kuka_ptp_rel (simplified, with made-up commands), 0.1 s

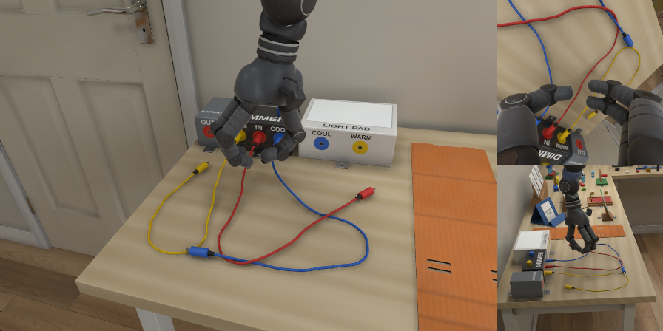R joints 107 21 -120 98 -57 25 26, 734 -1 839, -19 16 -97, -77 58 25, 22, tips 0 -23 159, 15 22 160, -15 21 160. Torso joints 612. Camera 269 -295 1191, 70 46 -55, 51 -86 -7

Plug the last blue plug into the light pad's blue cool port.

PTP_REL {A1 0.90, A2 -0.72, A3 -0.59, A4 2.52, A5 -0.03, A6 -1.37, A7 -4.32}
GRIP(21.5)
